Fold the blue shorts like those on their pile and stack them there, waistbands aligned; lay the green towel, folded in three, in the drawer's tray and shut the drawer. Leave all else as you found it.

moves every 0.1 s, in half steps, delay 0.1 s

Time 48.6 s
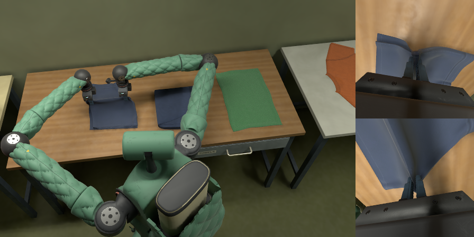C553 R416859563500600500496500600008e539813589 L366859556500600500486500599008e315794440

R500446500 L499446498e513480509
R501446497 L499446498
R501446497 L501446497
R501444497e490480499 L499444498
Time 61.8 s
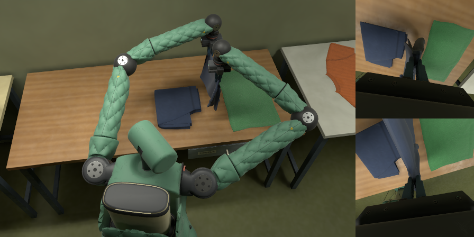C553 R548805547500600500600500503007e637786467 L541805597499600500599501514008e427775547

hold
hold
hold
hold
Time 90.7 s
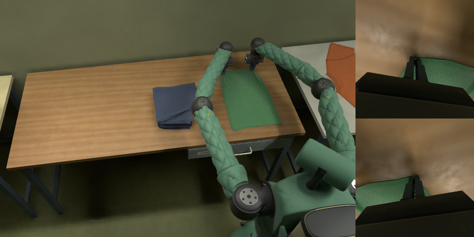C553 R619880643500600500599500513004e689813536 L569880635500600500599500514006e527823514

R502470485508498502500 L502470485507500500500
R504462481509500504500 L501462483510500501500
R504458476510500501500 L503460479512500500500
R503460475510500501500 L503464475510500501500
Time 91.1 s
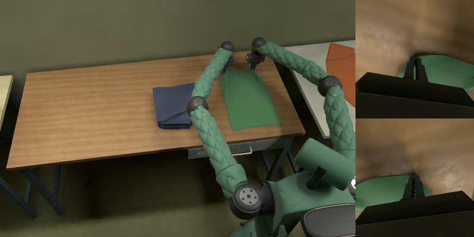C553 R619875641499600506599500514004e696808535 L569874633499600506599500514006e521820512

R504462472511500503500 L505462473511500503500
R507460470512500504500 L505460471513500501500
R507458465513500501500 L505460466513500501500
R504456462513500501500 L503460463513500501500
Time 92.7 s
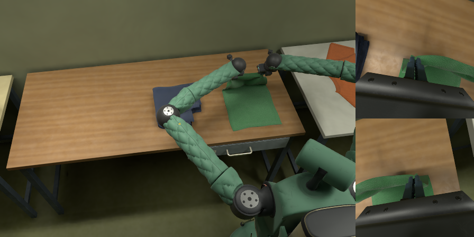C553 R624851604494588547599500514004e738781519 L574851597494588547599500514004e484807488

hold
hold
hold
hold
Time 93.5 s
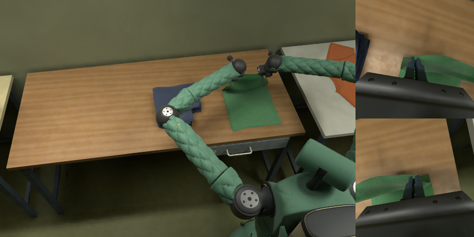C553 R624851604494588547599500514004e738780518 L574851596494588547599500514004e483807487

hold
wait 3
R501498497503500501500 L501496497503500501500
R501498490507500500500 L502496492506500501500
R503500482513500501500 L503498482511500503500
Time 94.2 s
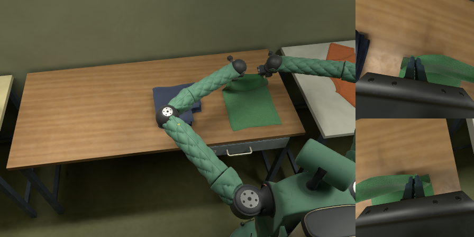C553 R624851603493588548599500514004e738780518 L574851596494588548599500514004e483807487

R504500476515500502500 L504500476515500502500
R505504473515500502500 L503504475518500503500e486508490
R504510472518500503500 L503508475518500503500
R505516471519500504500 L504514472519500504500
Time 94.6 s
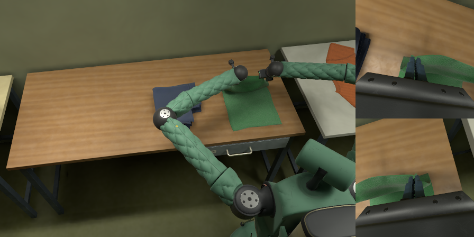C553 R625852600493583556599500514004e742779517 L575852593492583556599500514004e479807484

R507520470521500503500 L505518471521500503500
R506522468520500502500 L507520470521500503500
R505524466520500502500 L506522468521500503500
R503524467521500503500 L504524469521500503500
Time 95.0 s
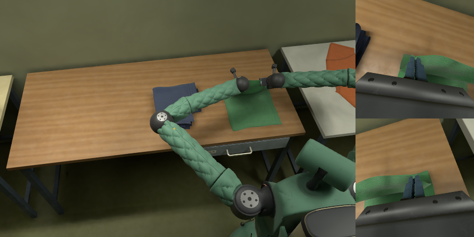C553 R626857593491572568599500514004e746781515 L576856586490572568599500514004e475810481

R505530466521500503500 L504530469521500503500
R505534466518500503500e502530511 L504534469518500503500
R504538469515500502500e499532513 L505538471515500502500
R504538472515500502500e500536514 L504538472515500502500
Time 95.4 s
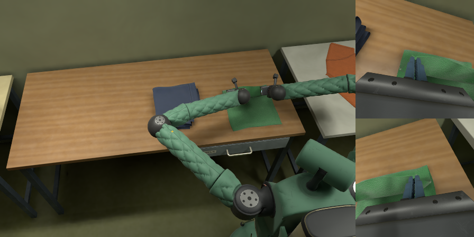C553 R627864586490562578599500514004e748785516 L577863580489562578599500514004e472815479

R503538475515500502500e496540517 L503540475515500502500
R503536479513500501500 L503534479513500501500
R503520486 L503522486
hold
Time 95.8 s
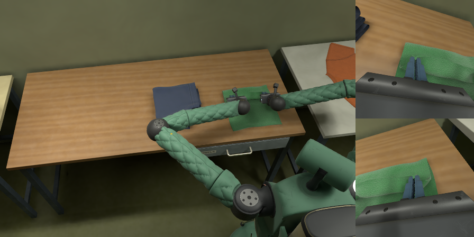C553 R628872582489554583599500514004e749791518 L577871576488554583599500514004e471821478

R501496497
hold
hold
hold
R500498500 L500498500
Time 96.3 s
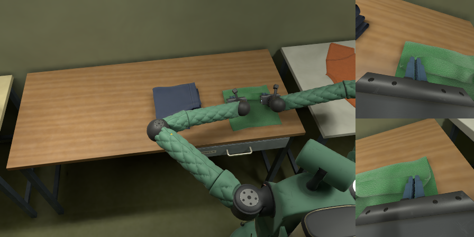C553 R628872581489554583599500514004e749792518 L577872575488554583599500514004e471822478

R501498502 L499500503
hold
hold
R499496498
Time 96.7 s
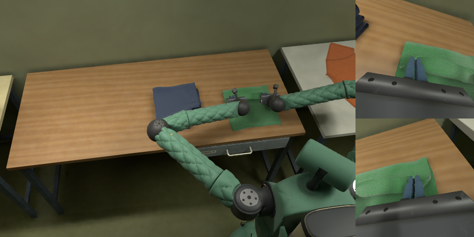C553 R628872582489554583599500514004e749792518 L577872576488554583599500514004e471822478

L501496497
hold
R501498497500500500512 L501496497500500500512
R506498499 L496496498
R511498498501500502528 L492496498501500502528
R515496498 L487496494
R517494497500500500511 L487496491500500500538
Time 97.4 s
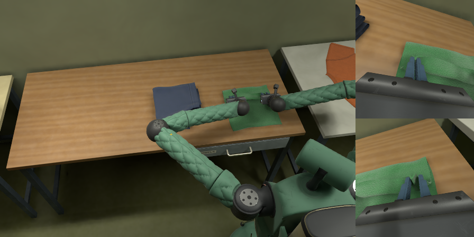C553 R628872582489554583599500513031e749793518 L576872576488554583599500514004e470822477

R516494492 L487494487
R513494487 L490494485
R512492474 L496492472
R510488459 L502490458
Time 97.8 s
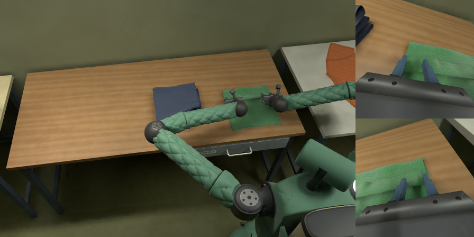C553 R631872581489554583599500514042e753793516 L574872574488554583599500514042e468822475

R510482444e509492492 L507482444
R509476440e508488490 L509476440e493488493
R505472459494500499500e506482491 L507470458493500500500
R503470482485500498500e504476491 L503468482485500498500
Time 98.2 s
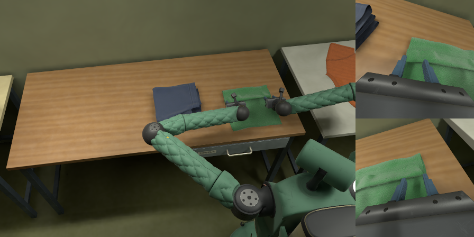C553 R633869571489554583599500514042e756790514 L575869564488554583599500514042e465821472

R501468497477500498500e498470489 L501466497479500497500
R501466502475500497500 L500466500476500496500
R501464502475500497500 L502464499475500497500
R500462504473500495500 L503464501472500496500
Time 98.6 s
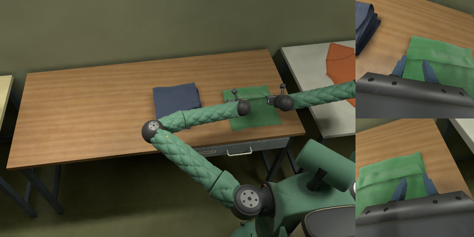C553 R634863569489563577599500514042e757784511 L575863562489563577599500514042e465814471

R499466506472500496500 L504466502470500497500
R500472507469500496500 L500472504469500496500
R500480512467500497500 L503478508469500496500
R498480515467500497500 L502480511466500495500
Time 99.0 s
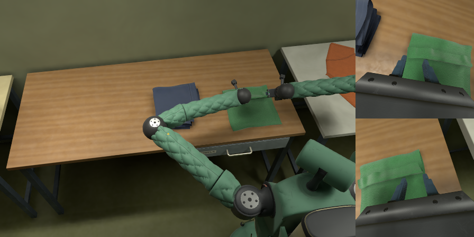C553 R634857570492579561599500514042e756778508 L575856562491579560599500514042e468808472

R498484520467500497500e474496514 L501484516466500495500
R499484524466500495500 L498484523467500497500
R499484532468500494500 L496486531469500496500
R496488535469500496500 L496486535469500496500
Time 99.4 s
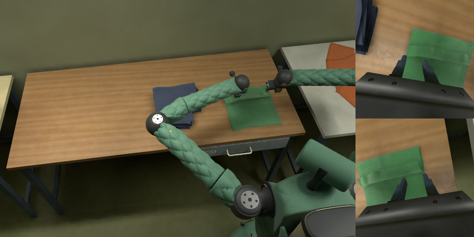C553 R633853575494592540599500514042e752776510 L575853566494592540599500514042e472805476

R496488538472500496500 L496488538471500495500
R497490540472500496500 L498488542472500496500
R496492538475500497500 L495492541475500497500
R496492538475500497500e447520533 L495492541475500497500
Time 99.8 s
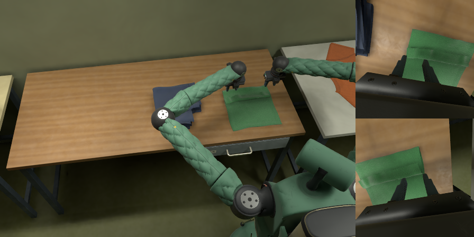C553 R632852583497598519599500514042e745778515 L574851574498598519599500513042e479805483

R496494538477500498500 L496494538477500498500
R496494535482500497500 L496494535482500497500
R497498521489500497500 L498496523490500499500
L498496508496500500500
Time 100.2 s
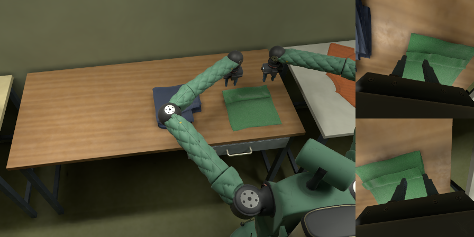C553 R631851591499600503599501514042e737781519 L573851583500600502599500513042e486805490

R501494497500500500500
hold
hold
hold
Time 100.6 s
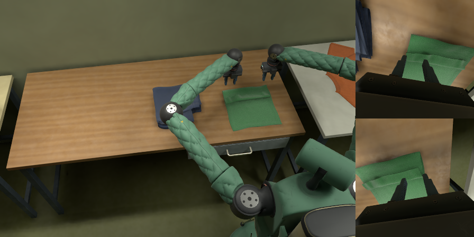C553 R631851592500600500599500514042e736781520 L573851584500600500599500513042e487805491

R494518501 L505518504
R490536504 L510536505e518518517
R486552504 L513552506500498500500
R484558505e470534524 L514556508
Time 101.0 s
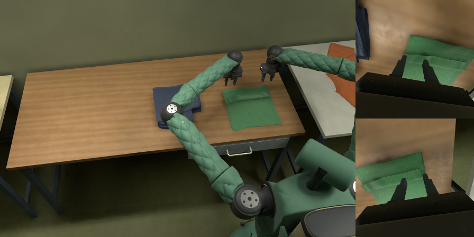C553 R630853593500600500599500514042e734783521 L573853585500600500599500513042e488807492

R483560503 L516560507
R484558505 L516558507
R486556504 L513556506
R488546503500500500500 L511546507
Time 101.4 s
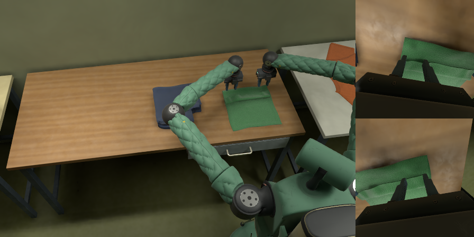C553 R626867594500600500599500514042e731789525 L577867587500600500599500514042e490812494

R493538500 L508538502
R499530498 L503532498
R502522499 L499522498
R501516497e480514510 L500514496
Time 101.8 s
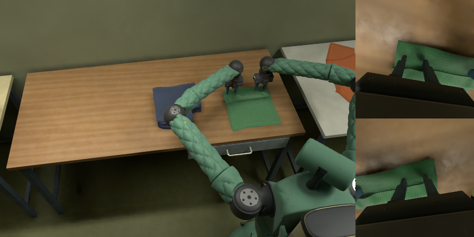C553 R625876595500600500599500514042e729793527 L578876588500600500599500514042e491817495

R501510487e485508507 L501508487
R502500477e495506503 L502502477
R505500471e502512503 L504500472
R505500471 L505500471
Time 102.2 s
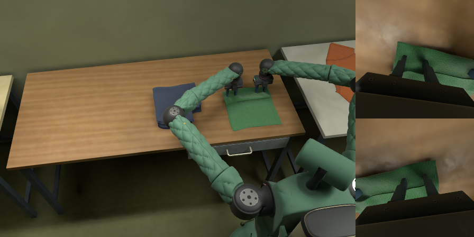C553 R625879594500600500599500514042e729793526 L578879587500600500599500514042e490818495

R505500471 L506500472
R504498472 L506500472
R504498472 L505500471
R504500472 L504500472
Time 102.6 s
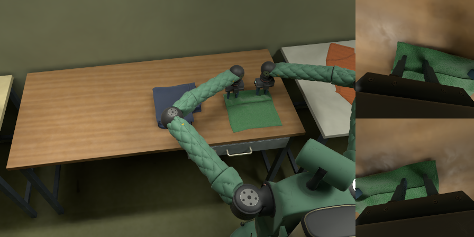C553 R626879588500600500599500514042e732792525 L579879581500600501599500514042e488818493

R504498472 L503500470
R503498470 L505500471
R504500472 L505500471
R505500471 L505500471e500502500
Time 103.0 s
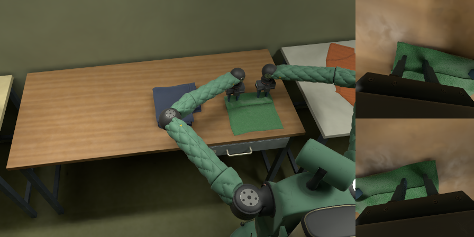C553 R626879582500600500599500514042e735791524 L580879575500600501599500514042e485818491

R505498471 L504500472
R504498472499500498500 L504498472
R504500472e497500502 L505500471
R504500472 L505500471
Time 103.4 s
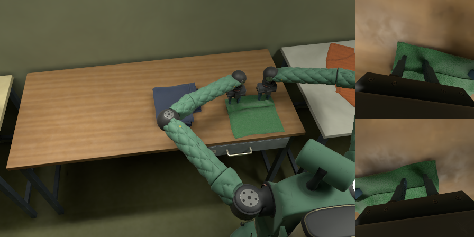C553 R627879577500600500599500514042e738791523 L580879570500600501599500514042e483817489

R505498471 L505500471
R505498471 L505498471
R504490476 L504490476
R503478482 L503478482
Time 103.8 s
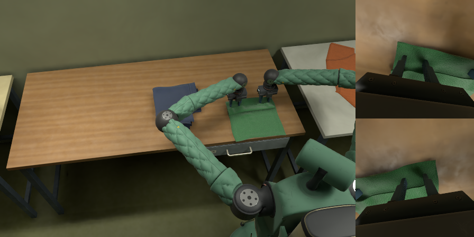C553 R628879571500600500599500514042e740789521 L581879564500600501599500514042e481817488

R501462487 L503462489
R501450494 L500450496
R504446507e493486497 L493446504
R511448517 L488450515
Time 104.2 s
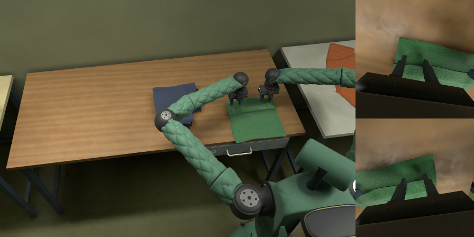C553 R628873569500600500599500514042e741787520 L582872562500600500599500514042e480814486

R513450528 L483450525
R513452536 L480450532
R510458543 L481456541e517486513
R508464547 L481464545e522488517
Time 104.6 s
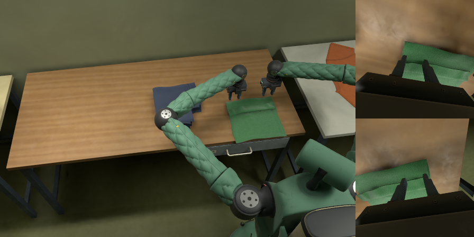C553 R631863575500600500599500514042e742783518 L578863567500600500599500514042e481810486

R505472553 L481472552500500500500e528492522
R503478557 L483478556
R498484558 L487484555
R497490549e463516521 L490492549
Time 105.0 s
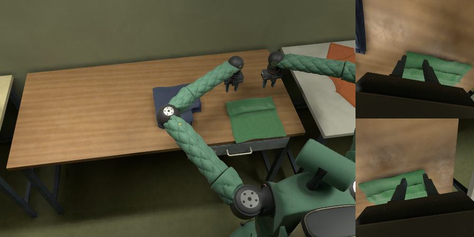C553 R631857586500600500599500514042e738783520 L574857578500600500599500514042e484807489

R497494530e472512515 L494494528
Re480508510 L498496508
hold
L501496497
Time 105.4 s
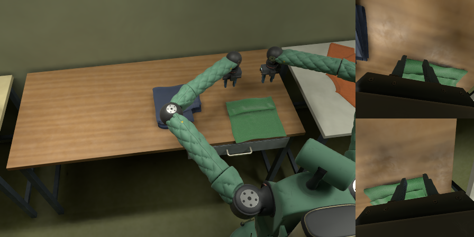C553 R631856593500600499599500514042e735783521 L573856585500600500599500514042e487807491

hold
hold
R505498497500508500500 L500498496500490500500
R509498492500518500500 L496498490498482501500
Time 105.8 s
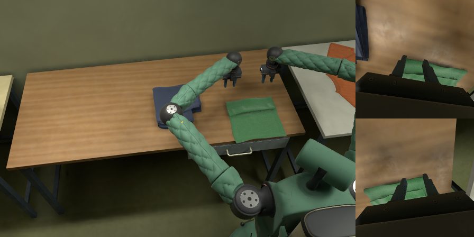C553 R631856593500600500599500514042e735783521 L573856585500600500599500514042e487807491

R511496491499524498500 L494496487498476501500
R511496491497526499500 L494496487497476499500
R511496491497526499500 L495498489496474500500
R511498491497528499500 L495500489496472500500
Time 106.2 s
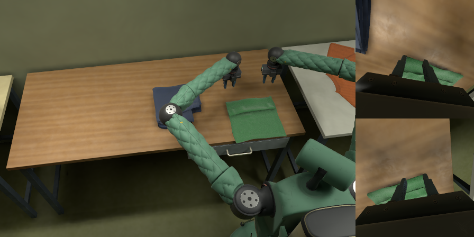C553 R633856592501600499600499499042e736782520 L572856583500600499596500529042e486807490

R510498489496530498500 L494498487497468502500
R511500488496532498500e490498504 L493498485497468502500
R510498486496534498500 L495498484497468502500
R510498486497536499500 L495498484496466500500
